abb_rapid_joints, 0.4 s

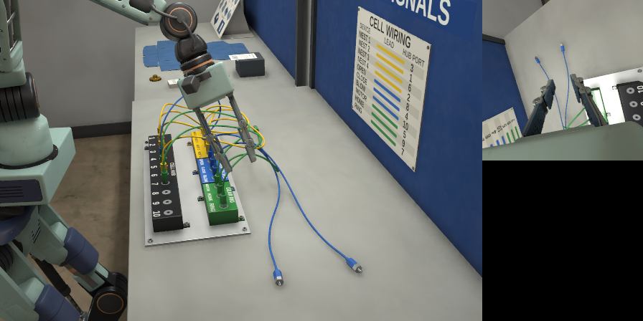R joints 72 24 64 109 -47 43 -78, 533 -222 206, 36 -26 -90, -93 -10 -34, 40. Torso joints 355. Base. Camera 518 -1192 687, 2 89 -45, 100 -4 -3
MoveAbsJ [72.3,23.9,63.7,108.9,-47.1,43.0,-77.8], vmax, fine, tool0;
g_MoveTo 39.6;
Set_torso [355.4];
Set_base [0.0,0.0,0.0];

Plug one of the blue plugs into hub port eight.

MoveAbsJ [44.5,36.1,44.6,95.9,-79.2,52.2,-64.9], vmax, fine, tool0;
Set_base [0.1,0.0,0.0];
